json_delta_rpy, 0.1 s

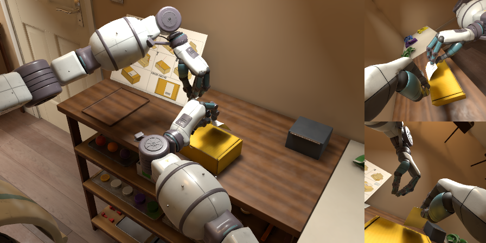R 812 -64 999, 84 -7 -53, 53 -12 84, 0, tips 21 49 153, 30 64 155, 5 67 154. L 880 42 1013, -1 0 -100, -7 100 1, 0, tips 21 -50 153, 30 -65 155, 6 -63 154. Base. Camera 56 -507 1624, 66 47 -59, 59 -81 1

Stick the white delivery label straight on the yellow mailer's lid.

{"right": {"position": {"x": 0.0, "y": 1.6, "z": -1.4}, "rotation": {"roll": 1.7, "pitch": -0.6, "yaw": -1.1}}}
